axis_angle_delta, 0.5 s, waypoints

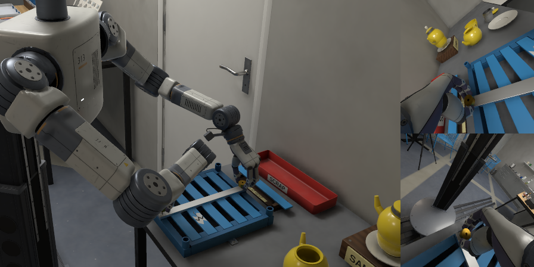R 309 54 829, 0 0 -100, -97 24 -1, 20, tips 15 29 124, 23 63 125, 6 64 125, -10 43 56, -22 41 51. L 532 248 823, 0 0 -100, -83 56 0, 19, tips 14 -29 123, 24 -64 125, 6 -63 124, -10 -42 57, -22 -42 51. Base. Camera 569 -1024 1663, -13 88 -47, 98 17 5

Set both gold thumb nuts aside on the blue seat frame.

right position: 0.0 -0.1 0.0; gripper: 0.5; thumb: 0.3 2.6 -0.9; index: -0.2 -1.4 -0.5; middle: 0.0 -1.1 -0.4; ring: 0.0 0.0 0.0; little: 0.0 0.0 0.0
left position: 0.0 -0.2 0.6; rotation: 0.00 -0.01 1.00 45.2; gripper: 0.4; thumb: 0.6 -2.3 -0.9; index: -0.2 1.0 -0.4; middle: 0.0 0.9 -0.3; ring: -0.1 0.0 0.0; little: 0.0 0.1 0.0
base: 0.0 0.0 0.0
